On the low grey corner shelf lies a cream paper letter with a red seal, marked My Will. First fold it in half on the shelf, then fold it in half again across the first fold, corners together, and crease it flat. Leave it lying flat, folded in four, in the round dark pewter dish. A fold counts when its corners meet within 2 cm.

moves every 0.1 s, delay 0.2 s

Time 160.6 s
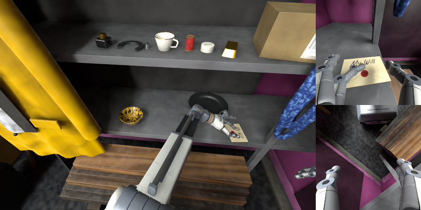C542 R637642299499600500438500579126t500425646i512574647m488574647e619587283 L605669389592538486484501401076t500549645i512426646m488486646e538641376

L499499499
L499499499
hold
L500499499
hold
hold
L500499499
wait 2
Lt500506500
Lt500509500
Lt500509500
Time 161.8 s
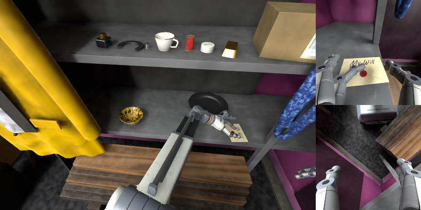C542 R637642299499600500438500579126t500425646i512574647m488574647e619587283 L605669388592538487486500401076t500549645i512426646m488486646e538641374

Lt500508500
Lt500507500
Lt500507500
hold
hold
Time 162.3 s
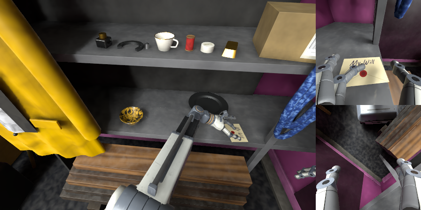C542 R637642299499600500438500579126t500425646i512574647m488574647e619587283 L605669388592538487486500401089t500562646i512426646m488486646e538641374

hold
hold
Lm500493501
hold
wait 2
Lm500499500
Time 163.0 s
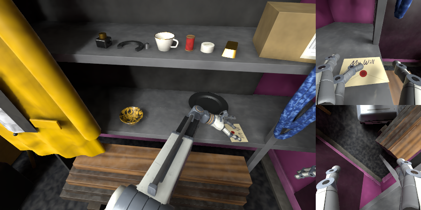C542 R637642299499600500438500579126t500425646i512574647m488574647e619587283 L605669388592538487486500401096t500566646i512426646m488480647e538641374

Lt500499500
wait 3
L505504499500494500500
L509510498500489500500
L508512497500489500500
L504510498500493500500
L501508499
